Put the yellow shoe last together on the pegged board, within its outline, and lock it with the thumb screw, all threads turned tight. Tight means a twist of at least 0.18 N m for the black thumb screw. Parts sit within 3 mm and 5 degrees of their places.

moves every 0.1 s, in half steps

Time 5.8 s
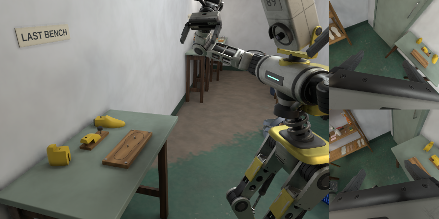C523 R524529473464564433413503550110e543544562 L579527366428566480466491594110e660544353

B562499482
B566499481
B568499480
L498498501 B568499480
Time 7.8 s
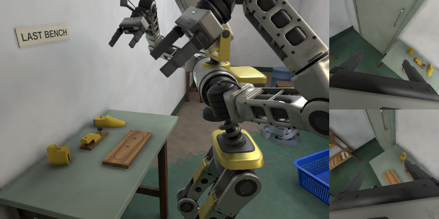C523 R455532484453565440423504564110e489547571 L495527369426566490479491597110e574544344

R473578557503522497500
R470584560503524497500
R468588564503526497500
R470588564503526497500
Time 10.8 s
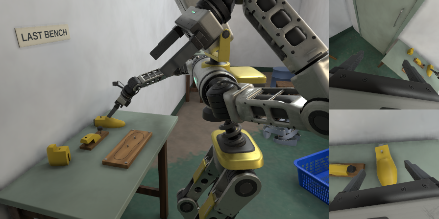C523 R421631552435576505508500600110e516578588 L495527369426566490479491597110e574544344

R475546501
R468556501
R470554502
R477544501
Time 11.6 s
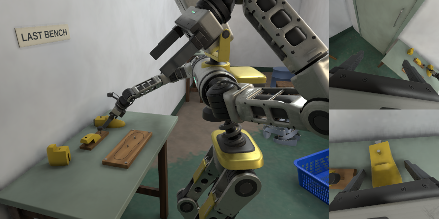C523 R412647553435576505508500600110e509586583 L495527369426566490479491597110e574544344

hold
R500500500500500500460
R500500500500500500460
R500500500500500500460
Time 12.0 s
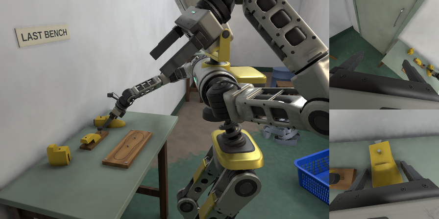C523 R412647553435576505507500600077e509586583 L495527369426566490479491597110e574544344

R500500500500500500460
R500500500500500500490
R500500500500500500490
R500500500500500500490
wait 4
R500488500
R501472498
R502442494499496502500
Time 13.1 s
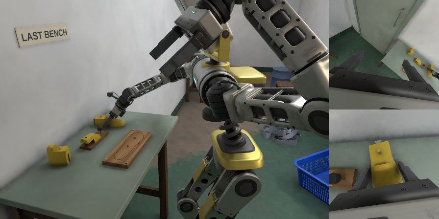C523 R413645553435576505508500600077e510585583 L495527369426566490479491597110e574544344

R508420488499492502500e508466515
R519422470499482502500e515460519
R531444453500470500500
R540470443500464500500
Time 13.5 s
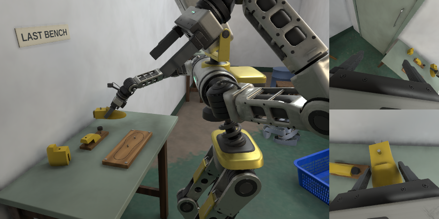C523 R416631547435576496494500600077e513578587 L495527369426566490479491597110e574544344

R541486441500462500500
R541498441500462500500
R541498441500462500500
R541498441500462500500
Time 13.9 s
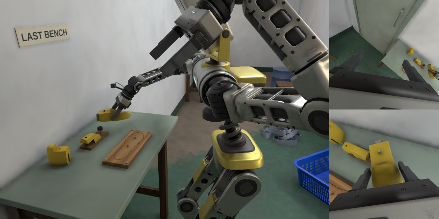C523 R425629534439576478467500594077e516576589 L495527369426566490479491597110e574544344

R543498442500462500500
R543498442500462500500
R542498444500462500500
R542496444500462500500
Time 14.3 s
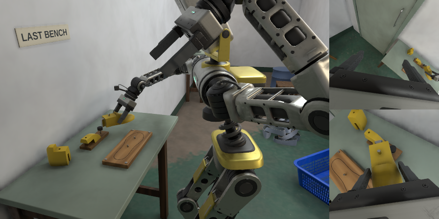C523 R434629522447576462442500581077e517576589 L495527369426566490479491597110e574544344

R544496442500462500500
R544496442500464500500
R544498442500464500500
R544498444500462500500
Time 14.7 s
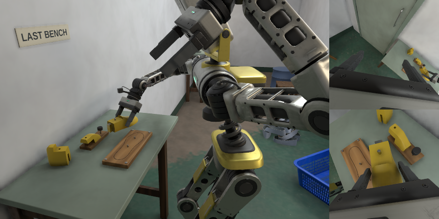C523 R443629509459576450422500563077e515577588 L495527369426566490479491597110e574544344

R544498444498462499500
R543498446498464499500e480502490
R542498450500466500500
R535502458500470500500
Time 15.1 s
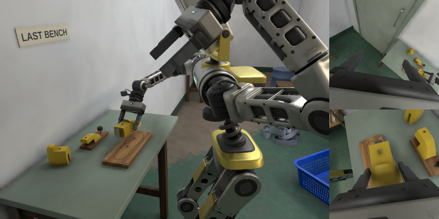C523 R452629497474576440408500539077e511578586 L495527369426566490479491597110e574544344

R528512469500478500500
R515516484500488500500
R506514493
R501510498
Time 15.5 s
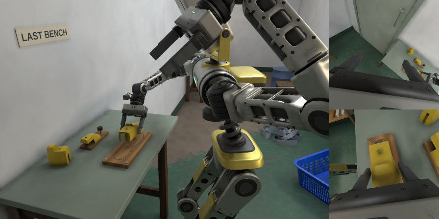C523 R455632493481576438404500529077e509580584 L495527369426566490479491597110e574544344

hold
R499500502
hold
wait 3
R502510501
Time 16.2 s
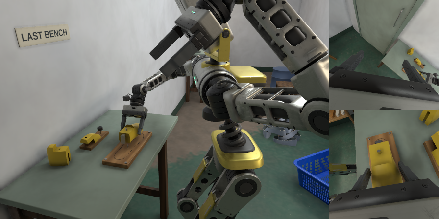C523 R455633493481576438404500529077e509580584 L495527369426566490479491597110e574544344

R501522502
R503526503
R501524502
R502520501
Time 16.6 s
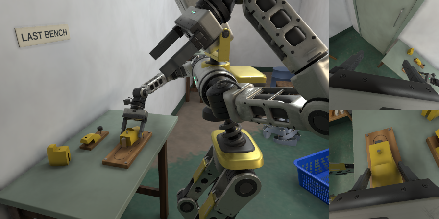C523 R456638493481576438404500529077e509582584 L495527369426566490479491597110e574544344

R500518500
R500514500
R500514500
R500508500
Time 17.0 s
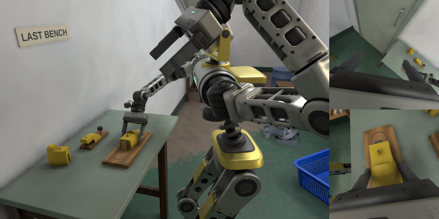C523 R456642493481576438404500529077e509584583 L495527369426566490479491597110e574544344

R500504500
hold
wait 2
R500502500500500500533
hold
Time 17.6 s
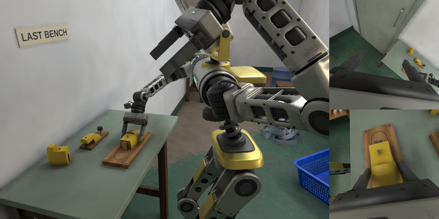C523 R456642493481576438404500529077e509584583 L495527369426566490479491597110e574544344

hold
hold
hold
hold
R503488505
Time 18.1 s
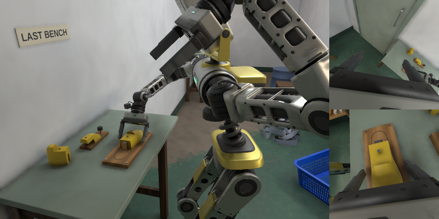C523 R456642493481576438404500529110e509584583 L495527369426566490479491597110e574544344

R504474514
R507450525
R503432530500502500500
R485430516500512500500
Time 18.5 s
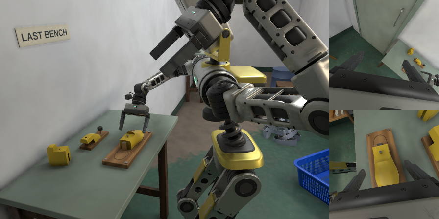C523 R457633498480576438405500530110e513579587 L495527369426566490479491597110e574544344

R459442496500524500500
R439464473500532500500
R429480460500536500500e441510466
R426490453500540500500e434510457
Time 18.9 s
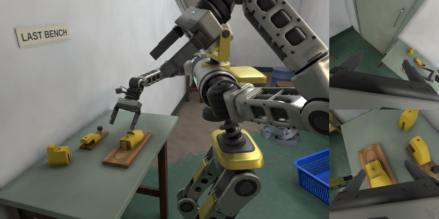C523 R443624493466576445415500552110e505578583 L495527369426566490479491597110e574544344

R426492453500540500500e435514451
R426490455499540502500
R426490455499540502500
R428490455498540499500
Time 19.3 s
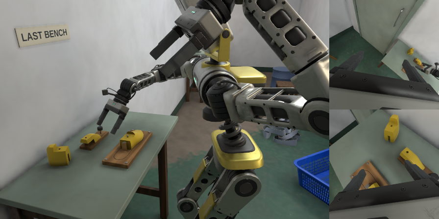C523 R427622483451576457434500575110e492582571 L495527369426566490479491597110e574544344

R428490455498540499500
R427490457499540502500
R429490458501538502500
R429492458500538500500
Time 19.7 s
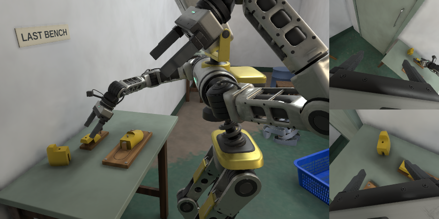C523 R412620474441576472458500591110e480584555 L495527369426566490479491597110e574544344

R430492456500540500500
R429492458500540500500
R433496459500536500500
R442510470499528502500
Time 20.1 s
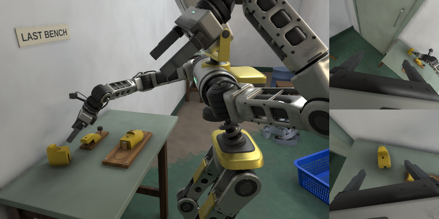C523 R397619465436576489484500599110e472583534 L495527369426566490479491597110e574544344

R454526480499518502500
R469530491500508500500
R482524497
hold
